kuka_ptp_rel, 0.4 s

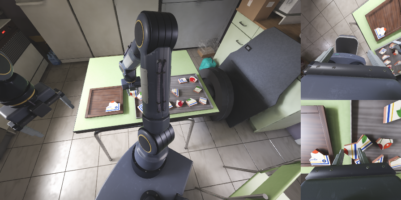R joints 19 16 -18 113 -18 41 25, 340 -424 71, 0 0 -100, -74 -67 0, 43. L joints -48 30 0 77 -13 88 50, 373 -59 318, 0 0 -100, 0 -100 0, 110. Torso joints 444. Base. Head -60 55. Camera 7 -64 686, 28 -49 -82, -87 -49 0

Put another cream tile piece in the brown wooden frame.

R: PTP_REL {A1 -9.19, A2 7.32, A3 1.67, A4 -5.37, A5 -0.03, A6 1.66, A7 14.70}
R: GRIP(32.8)
L: PTP_REL {A1 -0.06, A2 -0.02, A3 0.01, A4 0.02, A5 -0.01, A6 0.01, A7 0.06}
